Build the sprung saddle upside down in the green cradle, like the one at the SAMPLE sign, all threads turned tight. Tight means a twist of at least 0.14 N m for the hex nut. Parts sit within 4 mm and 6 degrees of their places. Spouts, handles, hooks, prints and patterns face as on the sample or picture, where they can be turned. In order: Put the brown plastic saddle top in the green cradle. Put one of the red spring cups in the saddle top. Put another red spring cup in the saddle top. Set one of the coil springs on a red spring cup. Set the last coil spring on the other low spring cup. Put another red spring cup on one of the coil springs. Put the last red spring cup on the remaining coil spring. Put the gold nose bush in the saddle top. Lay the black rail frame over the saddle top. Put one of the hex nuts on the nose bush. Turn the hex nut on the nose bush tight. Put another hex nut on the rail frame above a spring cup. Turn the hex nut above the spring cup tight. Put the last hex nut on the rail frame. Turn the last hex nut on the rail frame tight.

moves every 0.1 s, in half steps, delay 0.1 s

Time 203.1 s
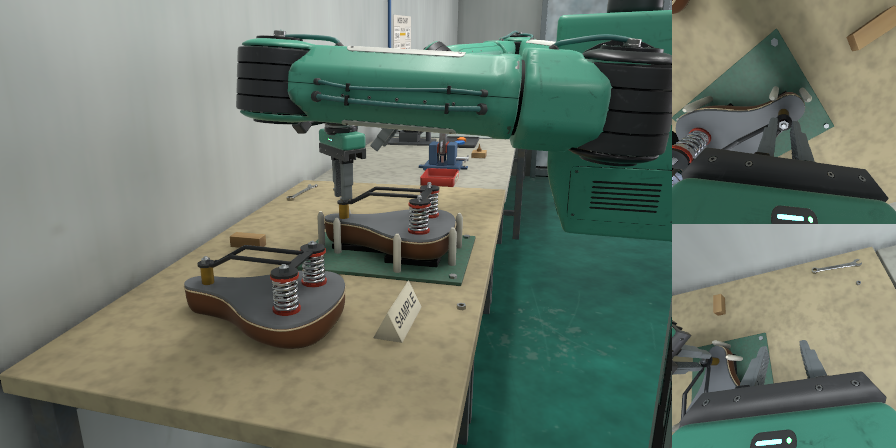C518 R522559570443579521536501593046e613515628 L502576528499600500450500587020e483513436

L501498498
hold
L501498498500502500480
hold
hold
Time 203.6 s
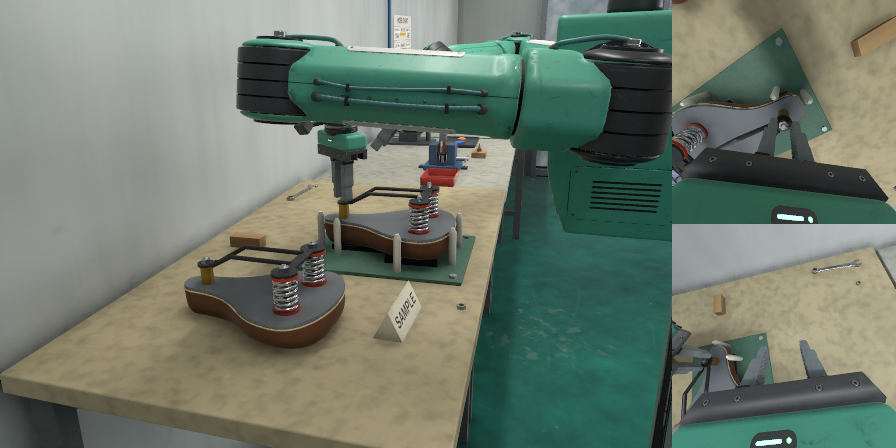C518 R522559570443579521536501593046e613515628 L502576527499600499450500587012e483513436

hold
L501498496500504500500
L501498498500526500500
L501498498502556501500
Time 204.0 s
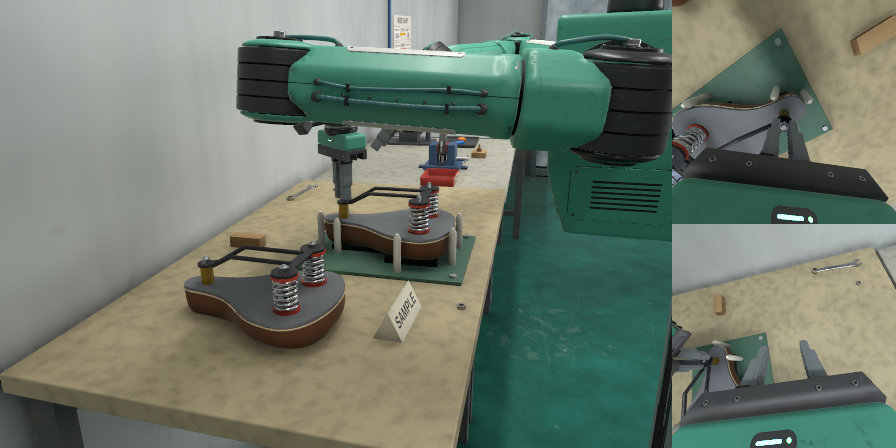C518 R522559570443579521536501593046e613515628 L502576528499600499457500590012e483513436

L501498498502584501500
L501498498501604503500
L501498496499612502500
L501498496500612500500
